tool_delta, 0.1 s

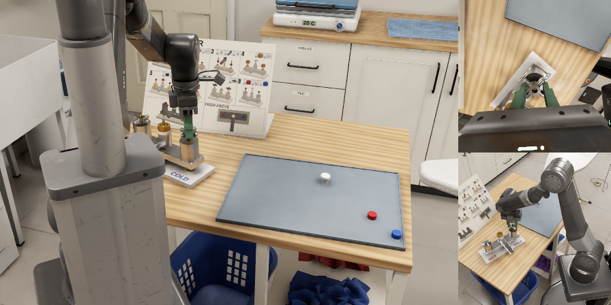R -111 599 1131, 0 100 0, 15 0 -99, 33. Base. Camera 737, 0 51 86, 100 0 0

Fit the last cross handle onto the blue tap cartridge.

R500500511500500500485 B500500500
